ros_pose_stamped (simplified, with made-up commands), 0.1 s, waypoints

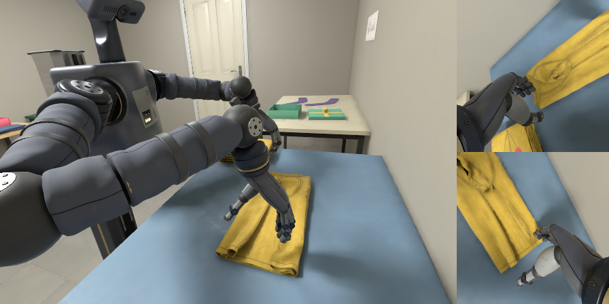R 437 -320 99, -40 -3 -91, 91 7 -40, 96, tips 15 -12 123, 21 106 124, 4 106 125, -13 107 121, -28 103 103. L 483 38 122, -16 6 -98, -93 32 17, 50, tips 15 -14 124, 21 -79 125, 4 -79 125, -13 -80 122, -28 -82 109. Base. Camera 427 -717 432, -8 92 -38, 100 5 -8
right_pose: {position: {x: 0.4373, y: -0.3200, z: 0.0985}, orientation: {x: -0.664, y: -0.718, z: 0.152, w: 0.140}}
right_gripper: {position: 0.0960}
right_thumb: {thumb_x: 0.0149, thumb_y: -0.0122, thumb_z: 0.1229}
right_index: {index_x: 0.0214, index_y: 0.1055, index_z: 0.1240}
right_middle: {middle_x: 0.0040, middle_y: 0.1061, middle_z: 0.1254}
right_ring: {ring_x: -0.0129, ring_y: 0.1066, ring_z: 0.1213}
right_little: {little_x: -0.0275, little_y: 0.1031, little_z: 0.1029}
left_pose: {position: {x: 0.4832, y: 0.0382, z: 0.1221}, orientation: {x: 0.581, y: -0.810, z: -0.073, w: 0.047}}
left_gripper: {position: 0.0498}
left_thumb: {thumb_x: 0.0152, thumb_y: -0.0144, thumb_z: 0.1245}
left_index: {index_x: 0.0209, index_y: -0.0791, index_z: 0.1253}
left_middle: {middle_x: 0.0038, middle_y: -0.0794, middle_z: 0.1254}
left_ring: {ring_x: -0.0127, ring_y: -0.0802, ring_z: 0.1219}
left_little: {little_x: -0.0277, little_y: -0.0822, little_z: 0.1091}
base: {forward: 0.0000, left: 0.0000, turn_left: 0.000}

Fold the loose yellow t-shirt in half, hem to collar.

right_pose: {position: {x: 0.4305, y: -0.3279, z: 0.0983}, orientation: {x: -0.670, y: -0.713, z: 0.151, w: 0.141}}
right_gripper: {position: 0.0957}
right_thumb: {thumb_x: 0.0149, thumb_y: -0.0121, thumb_z: 0.1226}
right_index: {index_x: 0.0214, index_y: 0.1056, index_z: 0.1239}
right_middle: {middle_x: 0.0041, middle_y: 0.1062, middle_z: 0.1254}
right_ring: {ring_x: -0.0128, ring_y: 0.1068, ring_z: 0.1213}
right_little: {little_x: -0.0277, little_y: 0.1041, little_z: 0.1025}
left_pose: {position: {x: 0.4827, y: 0.0304, z: 0.1224}, orientation: {x: 0.573, y: -0.815, z: -0.071, w: 0.048}}
left_gripper: {position: 0.0505}
left_thumb: {thumb_x: 0.0153, thumb_y: -0.0141, thumb_z: 0.1245}
left_index: {index_x: 0.0209, index_y: -0.0799, index_z: 0.1256}
left_middle: {middle_x: 0.0039, middle_y: -0.0802, middle_z: 0.1255}
left_ring: {ring_x: -0.0127, ring_y: -0.0797, ring_z: 0.1219}
base: {forward: 0.0008, left: 0.0000, turn_left: 0.005}
